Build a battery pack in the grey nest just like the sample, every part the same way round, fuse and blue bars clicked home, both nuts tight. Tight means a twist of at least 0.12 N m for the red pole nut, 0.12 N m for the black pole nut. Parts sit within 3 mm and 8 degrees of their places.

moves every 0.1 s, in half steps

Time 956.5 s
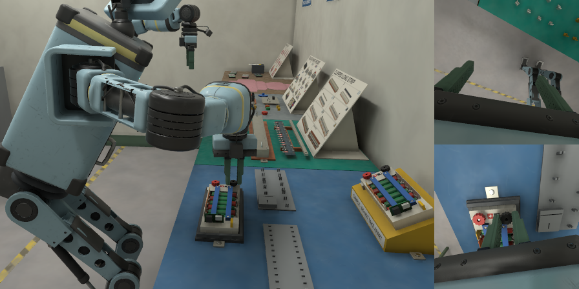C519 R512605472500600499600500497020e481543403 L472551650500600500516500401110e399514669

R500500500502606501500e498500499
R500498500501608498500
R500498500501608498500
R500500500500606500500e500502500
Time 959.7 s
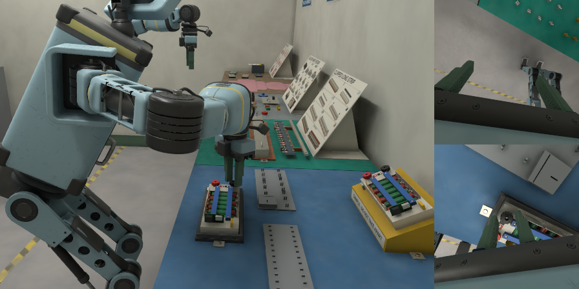C519 R512605473500600500566500425030e480544403 L471551650500600500516500401110e399513669

R500500500498392499500
R500500500498392499500
R500502500500392500500
R500500500500392500500e500494500
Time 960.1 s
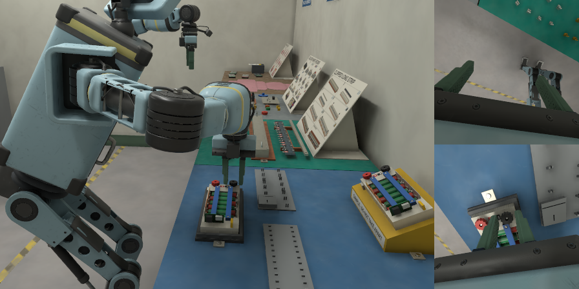C519 R512605472500600500600500495030e480544403 L472551650500600500516500401110e399513669

R500500500500392500500
R500500500500392500500
R500500500500392500500
R500498500498392499500e503492503
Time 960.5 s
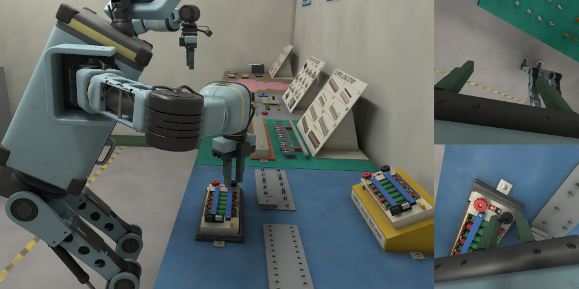C519 R512605472500600500573500568030e480543402 L472551650500600500516500401110e399513669

R500500500498392499500
R500500500500394500500
R500500500499394502500
R500500500499392502500e502492501
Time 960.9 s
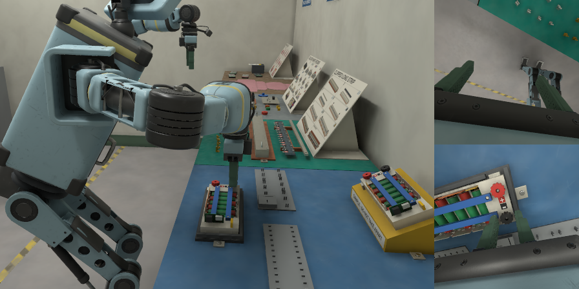C519 R512605473500600500503500600030e481542403 L471551650500600500516500401110e399514669

R500500500500392500500
R500500500500392500500
R500500500500392500500
R500500500500426500485
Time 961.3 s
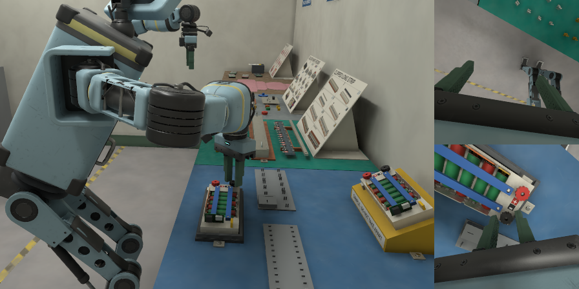C519 R512605473500600500432500574030e481542403 L472551650500600500516500401110e399514669

R501500498500508500500
R500500500500576500500e500496500
R500500500500604500500
R500500500500608500500
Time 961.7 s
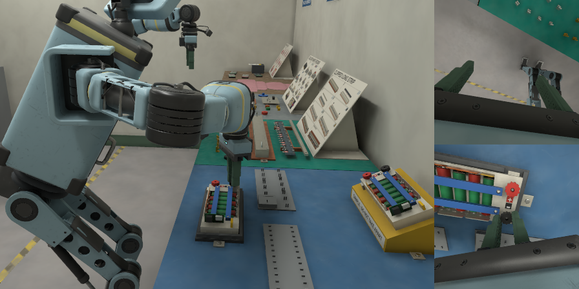C519 R512605473500600500478500598020e481542403 L472551650500600500516500401110e399513669

R500500500500608500494
R500500500500608500500e500498500
R500500500501608498500
R500500500501608498500
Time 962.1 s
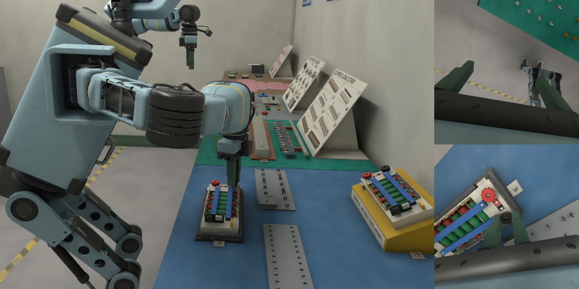C519 R512605472500600500555500584020e481542403 L472551650500600500516500401110e399513669

R500500500500608500500
R500500500500608500500e502496501
R500500500501608498500
R500500500501608498500
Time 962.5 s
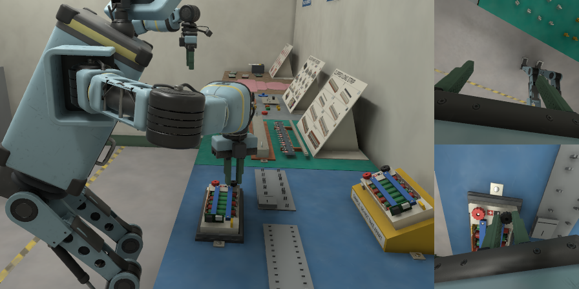C519 R512605472500600499598500519020e481542403 L471551650500600500516500401110e399514669

R500500500502608499500
R500500500502608501500
R500500500500608500500e500498500
R500500500500608500500
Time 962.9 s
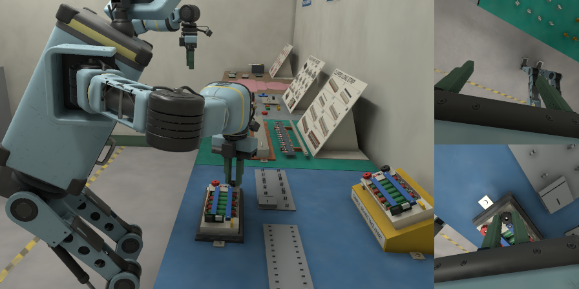C519 R512605472500600500582500443020e481543403 L472551650500600500516500401110e399513669

R500498500500608500500
R500498500500608500500
R500498500501608498500e500498500
R500498500501608498500
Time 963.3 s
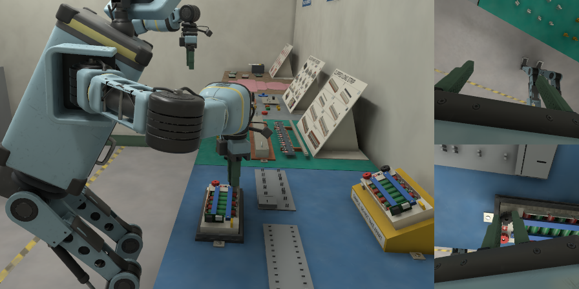C519 R512605472500600500517500401020e480544403 L472551650500600500516500401110e399513669

R500498500500608500500
R500500500500608500500
R500500500500608500500e500498500
R500498500500606500500
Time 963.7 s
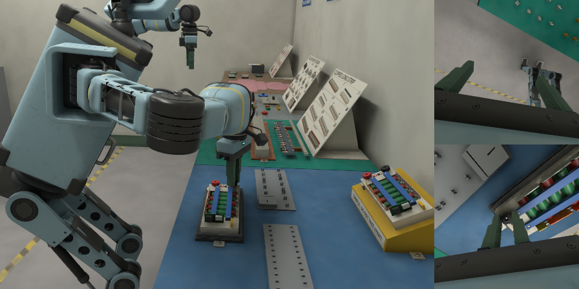C519 R512605472500600500441500419020e480544403 L472551650500600500516500401110e399513669

R500498500500608500500
R500500500500608500500
R500498500501608498500e500498500
R500498500501592498500
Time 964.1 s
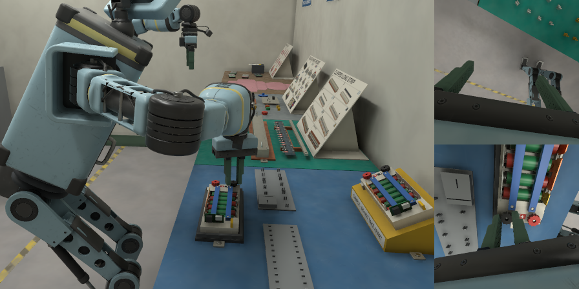C519 R512605472500600500401500485020e480545403 L472551650500600500516500401110e399513669

R500498500500550500500
R500498500500516500500
hold
hold
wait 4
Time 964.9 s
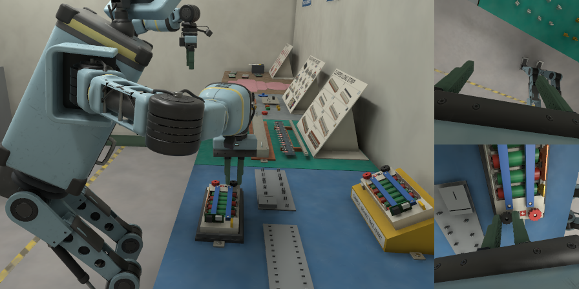C519 R512605472500600500400500498020e480545403 L472551650500600500516500401110e399513669

R500498500500454500510
R500498500500410500500
R500498500500394500500e500494500
R500500500500392500500
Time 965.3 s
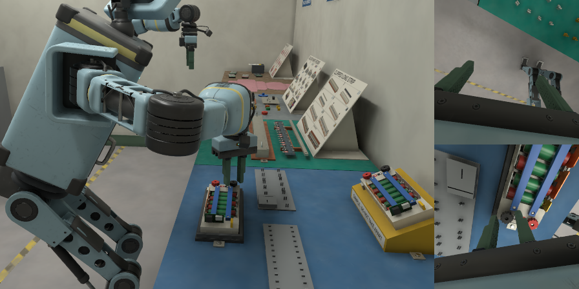C519 R512605472500600500414500449030e480545403 L471551650500600500516500401110e399513669

R500500500500392500500
R498502499498392499500
R500500500498392499500e502494501
R500500500499392502500
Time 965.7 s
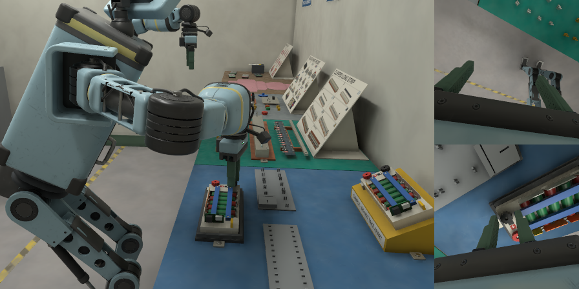C519 R512605472501600500477500403030e480544403 L472551650500600500516500401110e399513669

R500498500499392502500
R500500500500392500500
R500500500500392500500e500496500
R500500500500392500500
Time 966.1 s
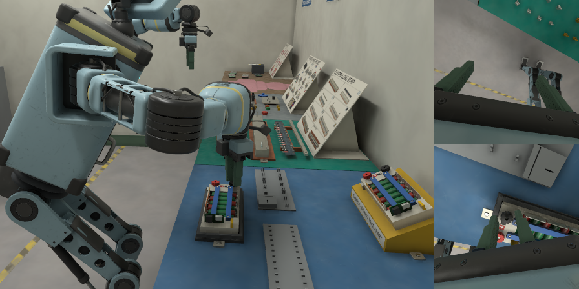C519 R512605472500600500553500415030e480544403 L472551650500600500516500401110e399513669

R500500500498392499500
R500500500498392499500e502494501
R500500500500392500500
R500500500500392500500
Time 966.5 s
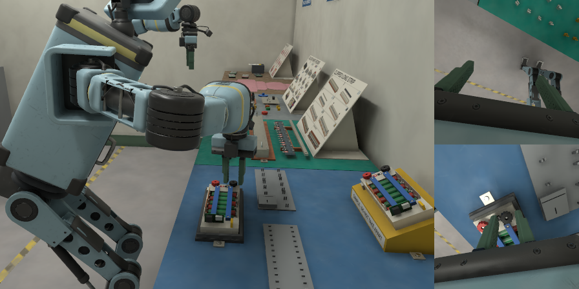C519 R512605472500600500598500479030e480543403 L472551650500600500516500401110e399513669

R500500500500392500500
R500500500499392502500e503492503
R500500500498392501500
R500500500500392500500
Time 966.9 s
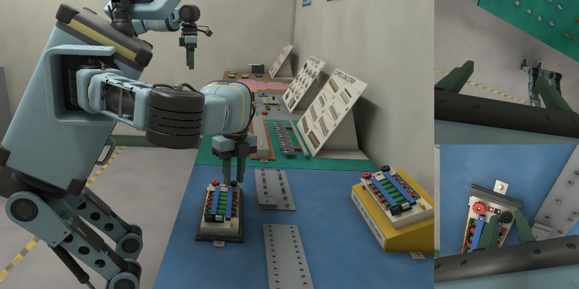C519 R512605472500600500583500556030e481542403 L472551650500600500516500401110e399513669

R500500500500392500500
R500500500500394500500
R500500500500392500500e500496500
R500500500500392500500
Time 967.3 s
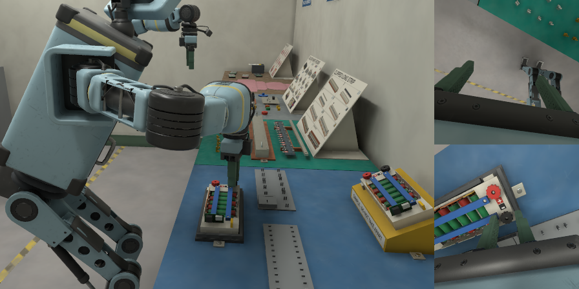C519 R512605472500600500518500598030e481542403 L472551650500600500516500401110e399513669

R500500500500392500500
R500500500500392500500e501496502
R500500500500392500500
R500500500500408500485
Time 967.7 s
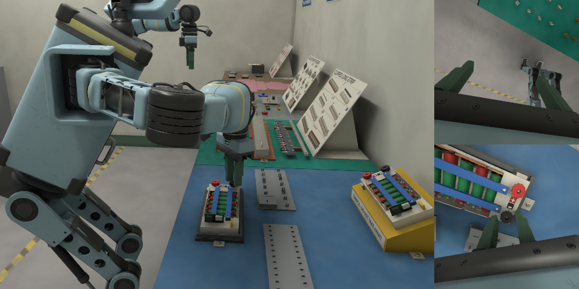C519 R512605473500600500442500582030e481542403 L472551650500600500516500401110e399513669

R500500500500480500500
R500500500500560500500e500498500
R500500500500600500500
R500500500500608500500
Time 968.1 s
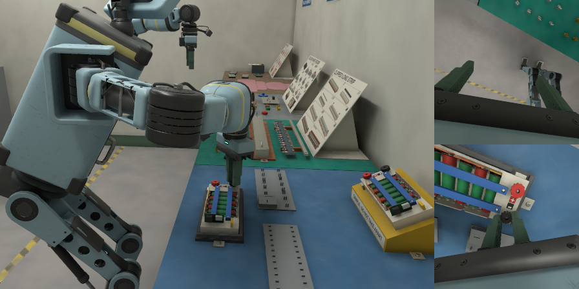C519 R512605473500600500462500592020e481542403 L472551650500600500516500401110e399513669

R500500500500608500494e500502500
R500500500500608500500
R500500500500608500500e502496501
R500500500500608500500
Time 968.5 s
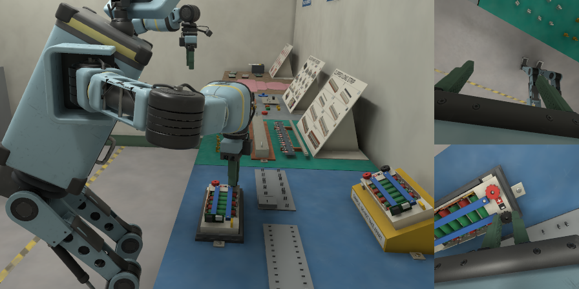C519 R512605472500600500540500592020e481542403 L472551650500600500516500401110e399513669

R500500500501608498500
R500500500501608498500
R500500500500608500500e500500500
R500500500502608501500
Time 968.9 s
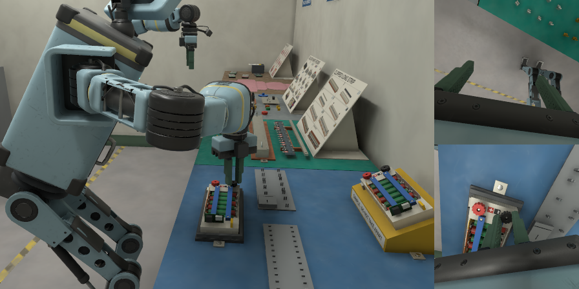C519 R512605472500600499593500536020e481543403 L472551650500600500516500401110e399513669

R500500500501608498500
R500500500501608498500e500500500
R500500500500608500500
R500500500501608498500
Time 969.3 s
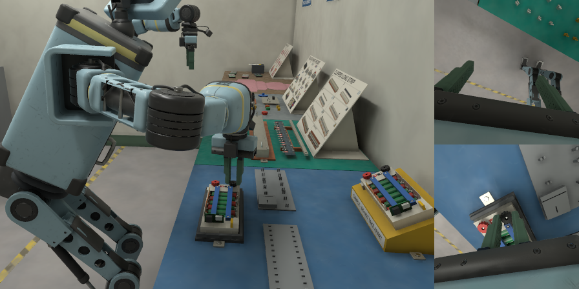C519 R512605472500600500591500458020e481543403 L472551650500600500516500401110e399514669

R500500500501608498500
R500500500500608500500e500498500
R500500500500608500500
R500500500501608498500
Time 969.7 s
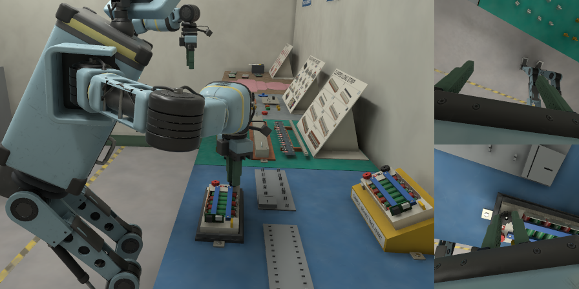C519 R512605472500600500533500406020e481543403 L472551650500600501516500401110e399513669

R500498500501608498500
R500498500500608500500e502496501
R500500500500608500500
R500498500500608500500
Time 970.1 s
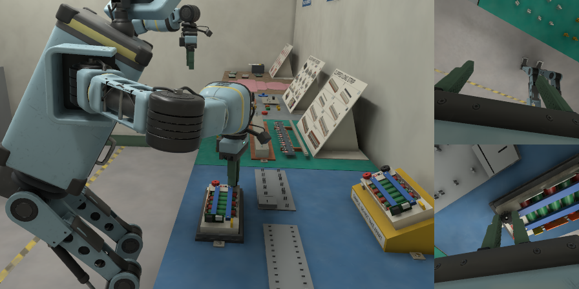C519 R512605472500600500455500410020e481544403 L472551650500600500516500401110e399513669

R500498500500608500500
R500500500500608500500
R500500500500608500500e500498500
R500498500501600498500
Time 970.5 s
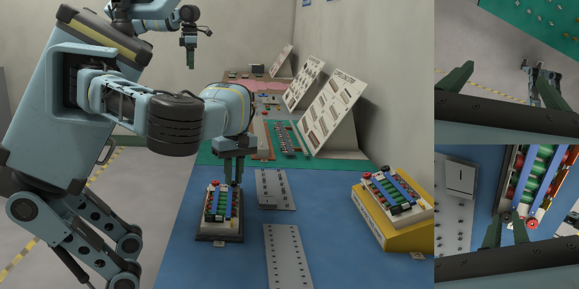C519 R512605472500600500405499469020e481545403 L472551650500600500516500401110e399513669

R500498500501564498500
hold
R500500500500504500500
hold
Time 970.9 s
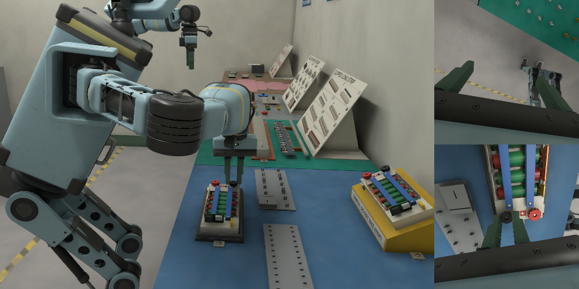C519 R512605472500600500400500497020e480545403 L472551650500600500516500401110e399513669

R500500500500500500510
hold
R500500500500492500500
R500502500500456500500
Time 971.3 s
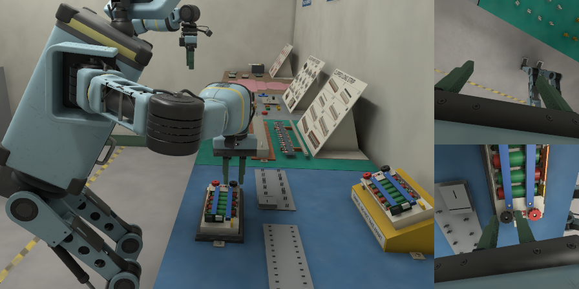C519 R512605472500600500400500495030e480545403 L471551650500600500516500401110e399513669

R500502500500416500500
R500500500500396500500e500496500
R500500500500392500500
R500500500500392500500
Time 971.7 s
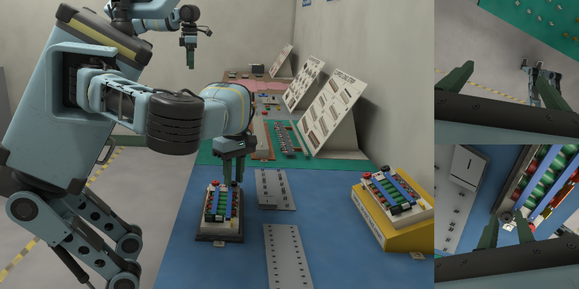C519 R512605473500600500426500432030e480545403 L472551650500600500516500401110e399513669

R500500500500392500500e500496500
R500500500500392500500
R500500500500392500500
R500500500498392499500e502494501
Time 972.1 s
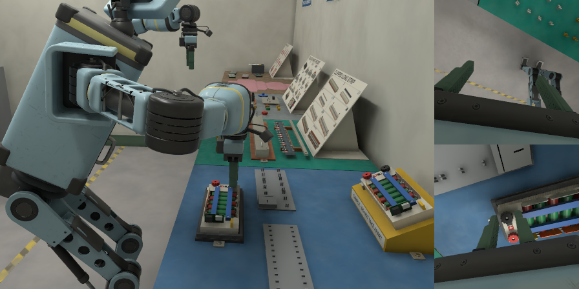C519 R512605473500600500497500400030e480544403 L472551650500600500516500401110e399513669

R500500500498392499500
R500500500499394502500
R500500500499394502500
R500500500500392500500e500496500
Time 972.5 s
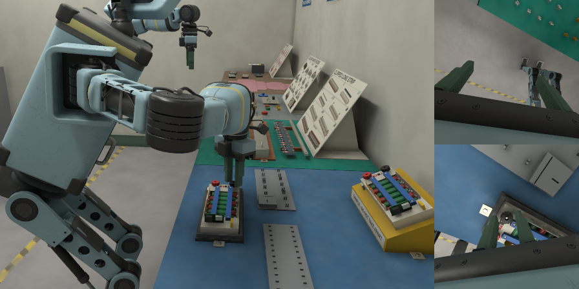C519 R512605473500600500569500427030e480544403 L471551650500600500516500401110e399513669

R500500500500392500500
R500498500500392500500
R500500500498392499500e502494501
R500500500498392499500
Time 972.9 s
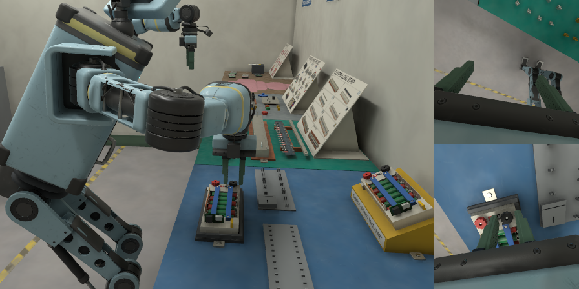C519 R512605472500600500600500499030e481543403 L472551650500600500516500401110e399513669

R500500500500392500500
R500500500500392500500
R500500500500392500500e500494500
R500500500500392500500
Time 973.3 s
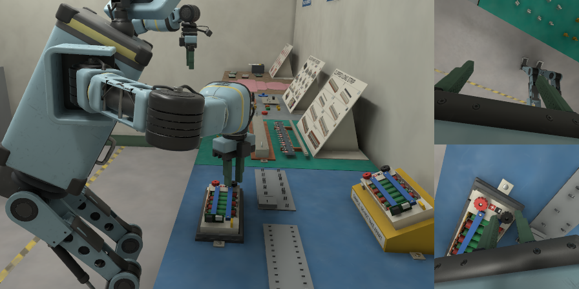C519 R512605473500600500570500571030e481543403 L472551650500600500516500401110e399513669

R500500500500394500500
R501502498499394502500
R500500500500392500500e501496502
R500500500500392500500
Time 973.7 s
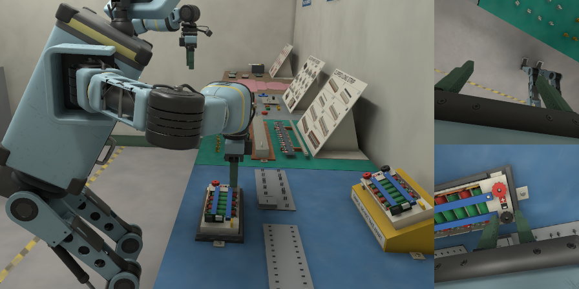C519 R512606473500600500499500600030e481542403 L472551650500600500516500401110e399513669

R500500500498392499500
R500500500500392500500e501498502
R500500500500406500485
R501500498500480500500
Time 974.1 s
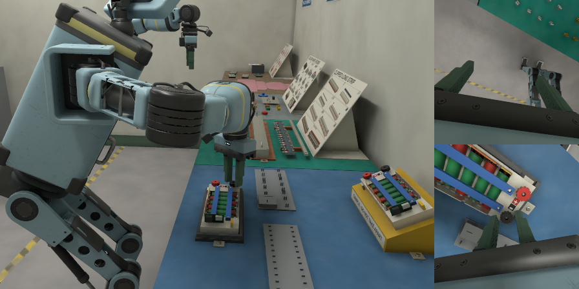C519 R512605473500600500430500572025e481542403 L472551650500600500516500401110e399513669

R500500500500560500500e502496501
R500500500500602500500
R500500500500608500500
R500500500500608500494
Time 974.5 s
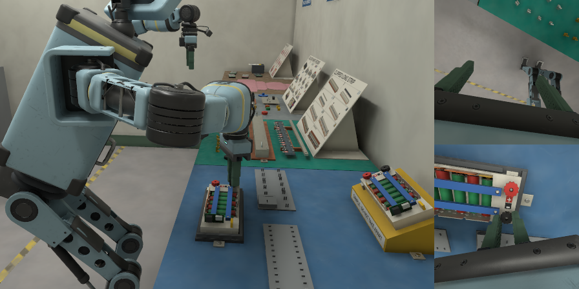C519 R512605472500600500482500598020e481542403 L472551650500600500516500401110e399514669

R500500500501608498500
R500500500501608498500e498500499
R500500500500608500500
R500500500502608501500
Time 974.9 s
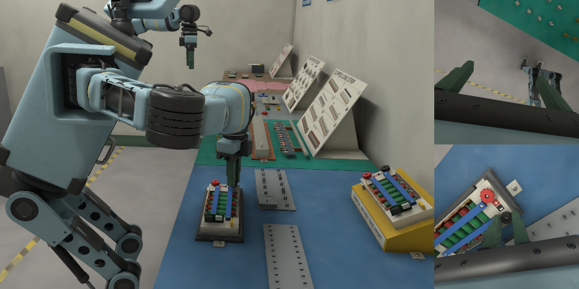C519 R512606472500600499558500582020e481542403 L472551650500600501516500401110e399513669

R500498500502608501500e499498498
R500498500501608498500
R500498500501608498500
R500500500500608500500
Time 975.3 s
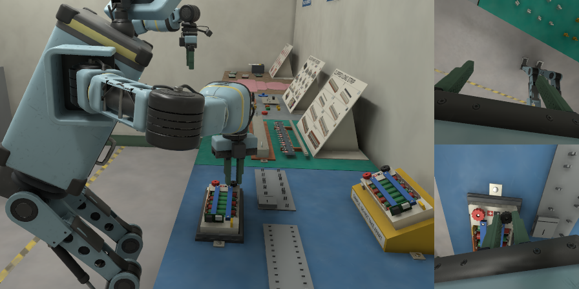C519 R512605472500600500599500516020e480543403 L472551650500600500516500401110e399513669

R500500500500608500500e500500500
R500500500500608500500
R500498500501608498500
R500498500500608500500e500502500
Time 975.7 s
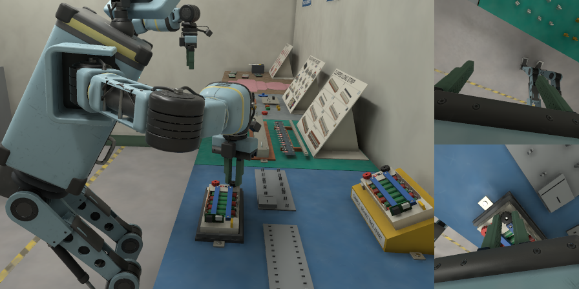C519 R512606472500600500580500440020e480544403 L472551650500600500516500401110e399513669

R500498500501608498500
R500500500501608498500e500498500
R500500500500608500500
R500498500500608500500
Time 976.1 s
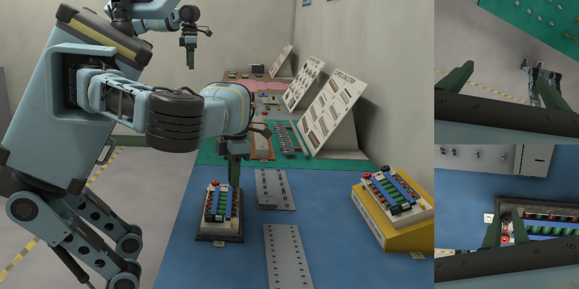C519 R512606472500600500513500401020e480544403 L471551650500600500516500401110e399513669

R500498500500608500500
R500498500500608500500e500500500
R500498500500608500500
R500498500500608500500
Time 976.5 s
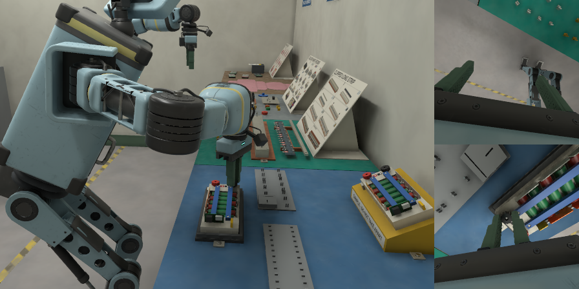C519 R512605472500600500438500421020e480545403 L472551650500600500516500401110e399513669

R500500500500608500500e502496501
R500498500501608498500
R500498500501600498500
R500498500500564500500
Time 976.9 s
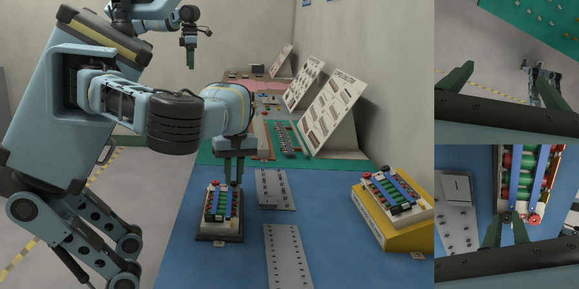C519 R512605472500600500401500487020e480545403 L472551650500600500516500401110e399514669

R500500500500524500500
hold
hold
R500498500500456500510
